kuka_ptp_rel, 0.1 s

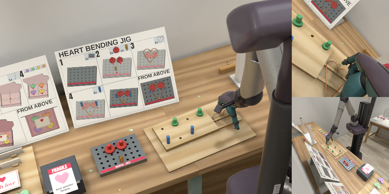R joints -11 41 -9 122 -20 -21 11, 503 43 43, 2 -8 -100, 97 25 0, 71, tips 15 -12 123, 15 104 124, 6 43 74, -10 40 66, -21 39 59. Torso joints 662. Camera -531 434 1197, 72 -7 -69, -17 -98 -8

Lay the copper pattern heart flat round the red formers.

PTP_REL {A1 -0.43, A2 1.05, A3 -0.47, A4 -0.13, A5 0.65, A6 -1.04, A7 -0.40}
GRIP(70.7)
